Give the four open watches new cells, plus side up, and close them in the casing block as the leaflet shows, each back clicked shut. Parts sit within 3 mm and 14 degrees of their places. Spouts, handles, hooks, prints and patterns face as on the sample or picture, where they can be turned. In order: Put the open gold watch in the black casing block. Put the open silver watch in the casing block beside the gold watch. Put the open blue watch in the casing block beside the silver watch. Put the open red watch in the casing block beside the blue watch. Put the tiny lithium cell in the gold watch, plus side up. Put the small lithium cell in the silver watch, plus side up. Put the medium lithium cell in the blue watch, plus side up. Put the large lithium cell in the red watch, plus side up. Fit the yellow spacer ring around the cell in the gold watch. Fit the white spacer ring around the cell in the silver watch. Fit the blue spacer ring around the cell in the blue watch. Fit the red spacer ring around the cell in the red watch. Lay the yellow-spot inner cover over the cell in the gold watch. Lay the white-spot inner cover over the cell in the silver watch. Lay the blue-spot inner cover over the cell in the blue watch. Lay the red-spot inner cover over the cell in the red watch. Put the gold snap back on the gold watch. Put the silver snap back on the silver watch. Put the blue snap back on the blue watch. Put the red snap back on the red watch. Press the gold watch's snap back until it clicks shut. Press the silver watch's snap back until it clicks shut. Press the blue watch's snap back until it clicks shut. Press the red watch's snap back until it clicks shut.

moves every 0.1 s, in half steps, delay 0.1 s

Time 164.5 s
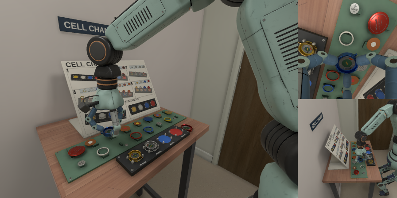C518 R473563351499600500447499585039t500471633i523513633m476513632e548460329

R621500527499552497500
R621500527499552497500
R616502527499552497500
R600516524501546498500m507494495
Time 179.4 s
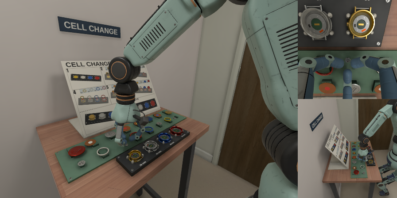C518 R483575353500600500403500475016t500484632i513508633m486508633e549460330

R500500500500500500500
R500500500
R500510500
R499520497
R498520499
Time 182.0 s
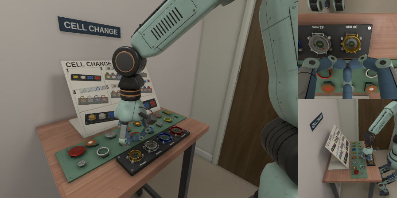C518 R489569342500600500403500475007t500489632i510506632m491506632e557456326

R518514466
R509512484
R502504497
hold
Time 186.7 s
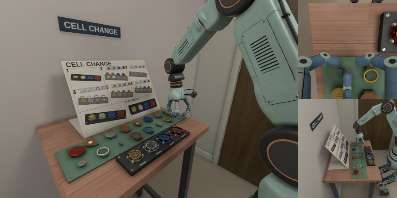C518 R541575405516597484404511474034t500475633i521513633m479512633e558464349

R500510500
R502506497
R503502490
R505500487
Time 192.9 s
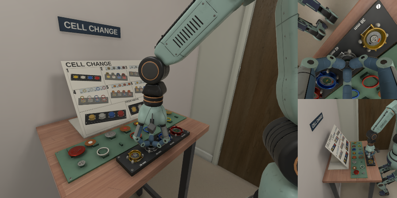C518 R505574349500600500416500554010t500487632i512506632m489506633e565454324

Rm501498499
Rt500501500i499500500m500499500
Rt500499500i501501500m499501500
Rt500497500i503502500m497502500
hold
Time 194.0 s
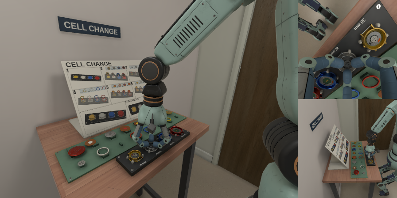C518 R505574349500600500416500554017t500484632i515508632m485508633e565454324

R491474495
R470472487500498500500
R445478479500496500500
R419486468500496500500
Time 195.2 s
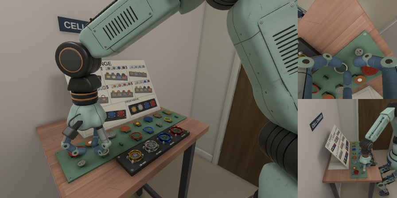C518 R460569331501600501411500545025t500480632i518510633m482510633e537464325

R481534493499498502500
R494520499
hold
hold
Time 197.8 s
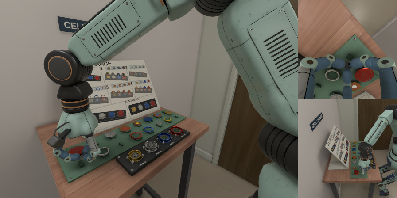C518 R458571330500600500415500553014t500485633i513507632m487508633e533467325

R585484545500566500500
R596492550498572499500
R600494552498574499500
R598494551501574498500
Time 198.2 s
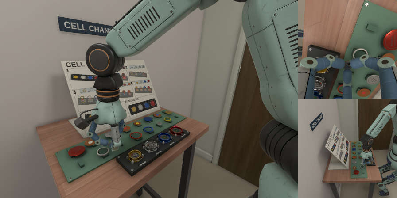C518 R477568340499600499452500588014t500485632i513508632m487508633e548459326

R596496550501572498500
R600496552501572498500i499498499m501499499
R600496552501574498500
R598496551499572497500
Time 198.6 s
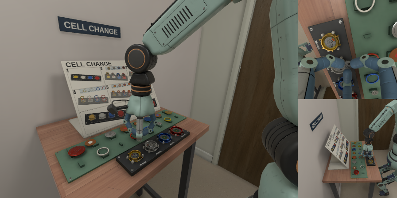C518 R498567351499600500504500600014t500485632i513507632m487508633e563454325

R586502546499566497500
R573508538501556498500
R549518527501542498500
R528524516501528498500
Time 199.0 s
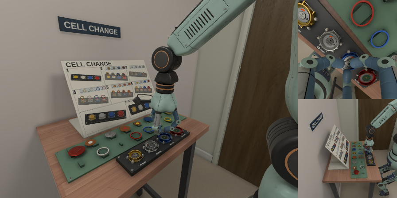C518 R516568360499600500549500587014t500485632i514507632m486508633e572452320

R511518509501514498500
R503506502
hold
hold
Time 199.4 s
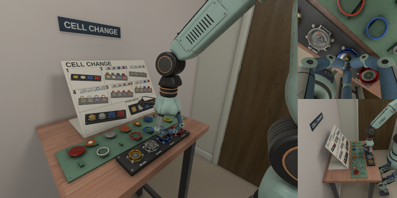C518 R518571361500600500557500582014t500485632i514507632m486508633e571452320

R500508500
R499516502
R499516502
R500514500
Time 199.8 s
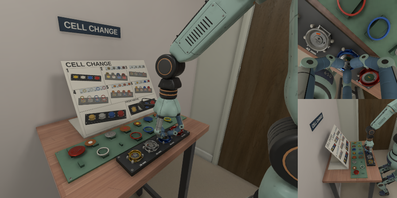C518 R518573361500600500557500582014t500485632i514507632m486508633e570452321

hold
hold
hold
Ri499500500m501499500
Rt500500501i499500500m501500500
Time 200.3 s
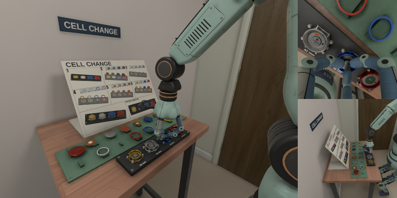C518 R518574361500600500557500582014t500485632i514507632m486508633e569453322

Rt500498500i502501500m498501500
Rt500496500i503501500m497502500
hold
Ri502501500
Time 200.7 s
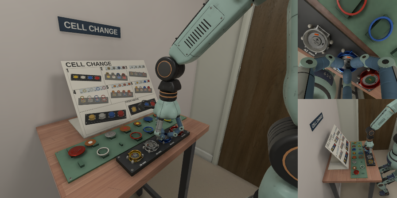C518 R518574361500600500557500582017t500483633i515507632m485508633e569453322

Ri501501500
Ri500501500
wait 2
R501488503t500496500i503502500m497502500
R498474511500502500500
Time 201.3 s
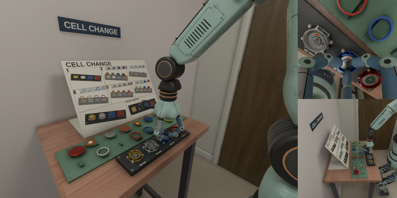C518 R518574361500600500557500582022t500481633i516509632m483509633e569453322

R497472533500504500500t500497500i503502500
R495478560500506500500
R491488585500508500500
R489496598500508500500
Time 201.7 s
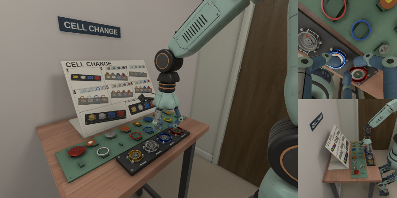C518 R517568370500600500560500580029t500478633i519511632m481511633e569453322

R489510593500508500500
R492524577502508501500
R495532548503506499500
R497532521
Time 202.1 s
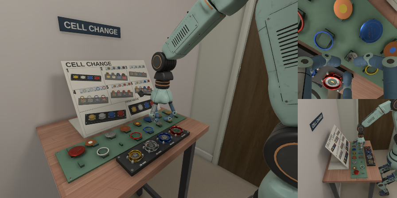C518 R515571389500600499564501577029t500478632i520511632m481511633e560457333

R499520506502502501500
hold
hold
R500500500
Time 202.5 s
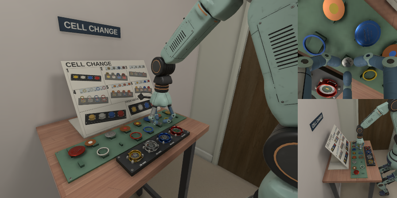C518 R515575390500600500565500576029t500478632i520511632m481511633e558458336

R500502500
R500506500
R500510500
R500510500
R500508500
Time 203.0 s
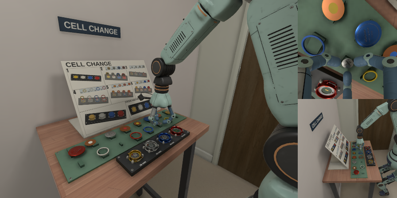C518 R515576390500600500565500576029t500478632i520511632m481511633e557459337

R500506500
hold
hold
hold
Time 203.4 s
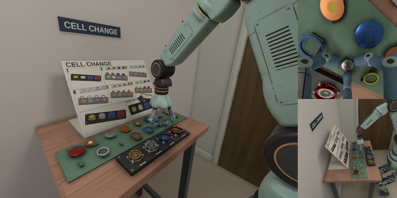C518 R515577390500600500565500576029t500478632i520511632m481511633e557459338

Rt500506500i496498500m505497500
hold
Rt500505500i496498500
Rt500504500i496498500m505497499
Rt500499500i499500500m502499499
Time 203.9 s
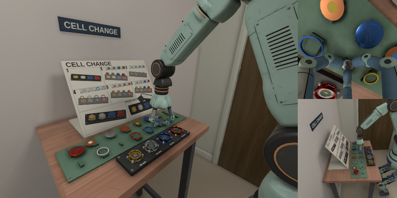C518 R515577390500600500565500576020t500483633i516509633m485509633e557459337

Rt500500499i498499498m503498498
R500500500m502499498
R500494500t500502499i497498499m502499499
R500486500500490500500
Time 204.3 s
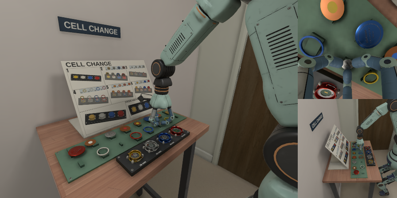C518 R515577390500600500565500576019t500482633i516509632m486508632e557459337

R501476498500474500500
R502474497500456500500
R505478496501440498500
R507484492501428498500
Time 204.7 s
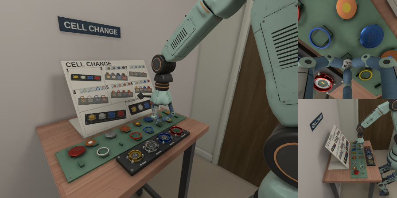C518 R515572390500600500545500589019t500482633i515509633m486508633e559458335

R508488491500426500500i498497498
R511488490500428500500
R514490488499426497500
R514494488499424497500
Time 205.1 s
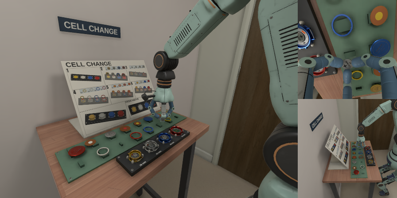C518 R517569388500600500492500600019t500482633i516508633m486508633e561456332

R513496487500424500500
R513496487500426500500
R515498486500426500500
R514498488500426500500
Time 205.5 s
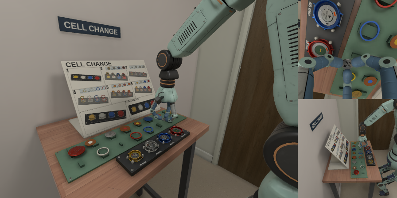C518 R520568385500600500439500580019t500482633i516508633m486508633e564455329

R514498488501426498500
R513498487501426498500
R514498485500426500500
R515500486500426500500
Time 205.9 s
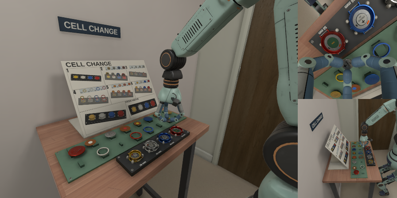C518 R523568382500600500407500536019t500482633i516508633m486508633e566454326

R514500488501426498500
R513500487499426497500
R514500485498426499500
R515502486500426500500
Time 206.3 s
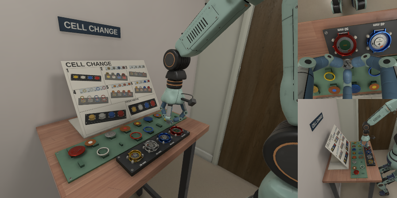C518 R526568379500600500402500481019t500482633i516508633m486508633e568453324

R515502486500424500500
R514502488501426498500
R513506487501426498500
R512508488500424500500
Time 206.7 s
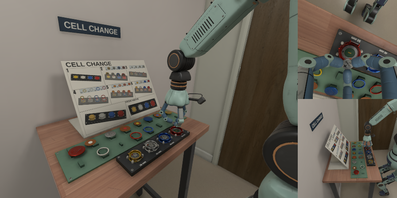C518 R530569376500600500427500432019t500482633i516508633m486508633e570452321

R511510490500426500500
R509510493500444500500
R502504497500474500500
R501502498
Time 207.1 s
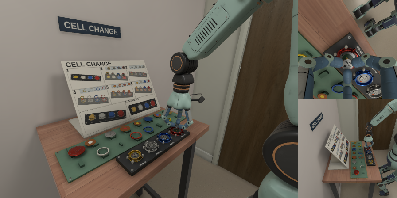C518 R532571374500600500465500406019t500482633i516508633m486508633e571452320

R500500500
hold
R500504500
R498512499
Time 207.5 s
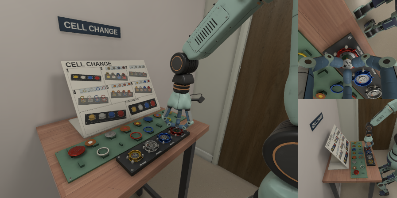C518 R532571374500600500466500406019t500482633i516508633m486508633e571452320

R497516498
R498514499
R500510500
R499506502
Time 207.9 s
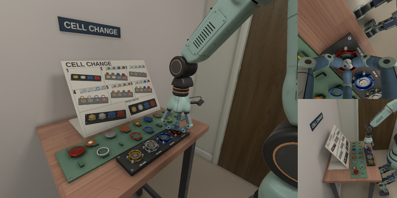C518 R531574374500600500466500406019t500482633i516508633m486508633e570452321

hold
R500500500
hold
Rt500501499i498499499m501499500
Rt500499500i499500500m501500500
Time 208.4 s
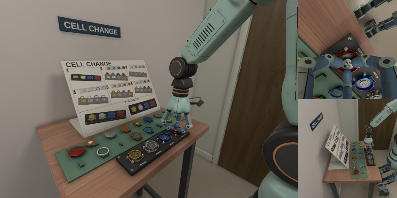C518 R531574374500600500466500406019t500482633i516508633m486508633e569453322

Rt500498500i502501500m498501500
Rt500497500i503502500m497502500
Rm496502500
Rt500499500i501501500
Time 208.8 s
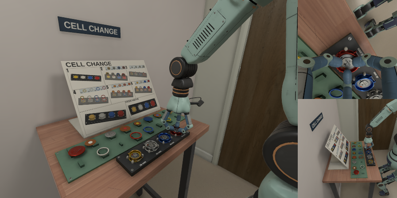C518 R531574374500600500466500406023t500480633i517509633m484509633e569453322

hold
hold
R500486504500504500500t500495500i505503500m495503500
R498472511500514500500
R493472535500536500500
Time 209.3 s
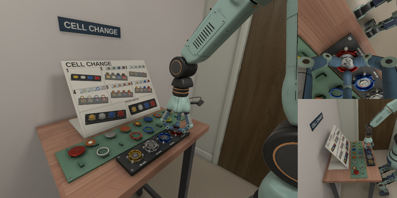C518 R531573374500600500465500406027t500478633i519510633m482511633e570452321

R488480560500556500500
R485488577500568500500
R485496584500574500500
R487510581500572500500
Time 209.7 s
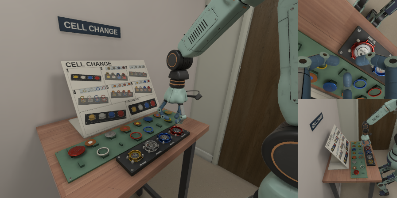C518 R529568385500600500433500426036t500474633i523513633m478513633e567454326

R487522569500568500500
R490530548502556501500
R495532525502538501500
R499520509502520501500
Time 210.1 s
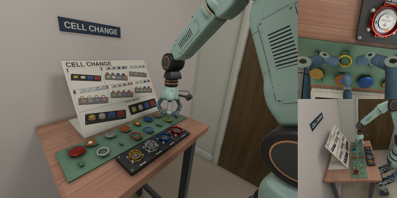C518 R526572400500600499406500467036t500474633i523513633m478513633e560458338

hold
hold
hold
R497506501
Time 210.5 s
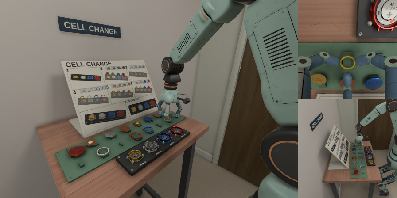C518 R526575401500600500403500475036t500474633i523513633m478513633e559459340

R497510501
R499512502
R500510500
hold
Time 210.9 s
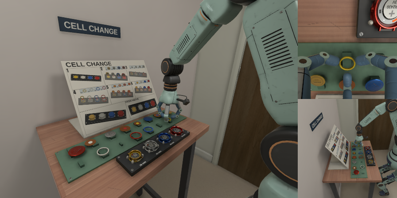C518 R526576401500600500403500475036t500474633i523513633m478513633e559460341

hold
hold
Rt500506500i495498500m505497500
hold
Rt500505500i495497500
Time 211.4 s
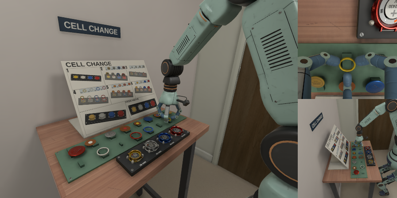C518 R526577401500600500403500475031t500477633i521512633m480512633e558460341

Rt500499499i499499499m501499499
Rt500500498i497498497m503498497
Rm503499498
R500500500t500502499i498499499
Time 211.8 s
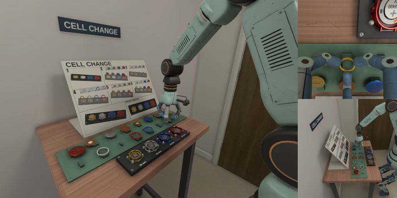C518 R526577401500600500403500475027t500478632i519511632m482510632e558460341

R500494500t500502500
R499482497
R497466494m502498499
R487460474
